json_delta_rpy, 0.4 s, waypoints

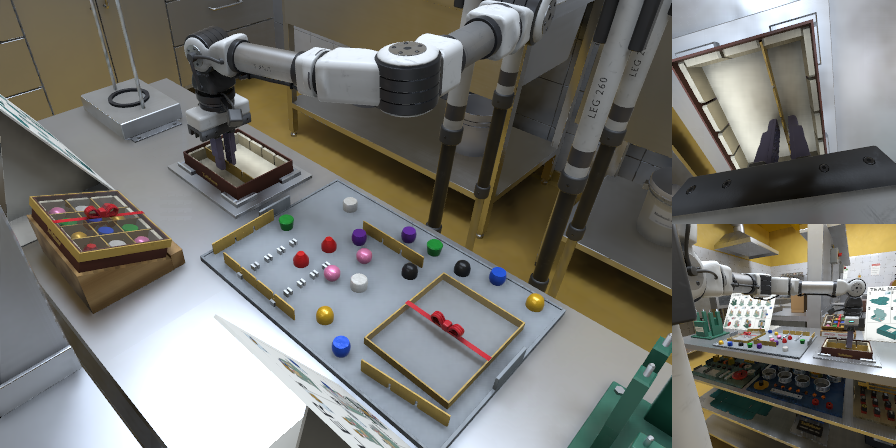R 681 -347 37, 0 0 -100, 100 -7 0, 14. Camera 1209 397 604, -59 -50 -63, -66 75 1

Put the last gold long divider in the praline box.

{"arm": {"position": {"x": 4.1, "y": 5.7, "z": 26.4}, "grip": 0.33}}
